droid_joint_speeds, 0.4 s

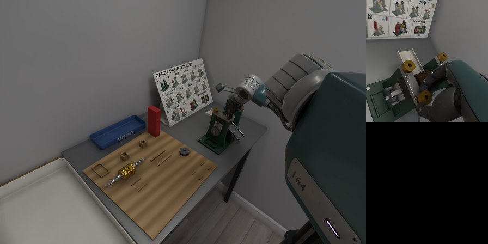R joints -55 4 73 128 23 -80 56, -18 -556 201, 0 0 -100, -23 -97 0, 20, tips 16 29 124, 24 62 126, 6 64 125, -10 40 66, -22 39 60. Torso joints 846. Base. Camera 351 146 703, -18 -78 -60, -98 14 11

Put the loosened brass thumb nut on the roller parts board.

[-0.45, -0.03, 0.06, -0.36, 1.45, 0.99, -2.02, 0.97, 0.003, 0.021, -0.007, -0.003, -0.010, -0.004, -0.003, -0.012, -0.004, 0.000, 0.000, -0.011, 0.002, 0.000, -0.007, -0.002, 0.000, 0.000, 0.002]
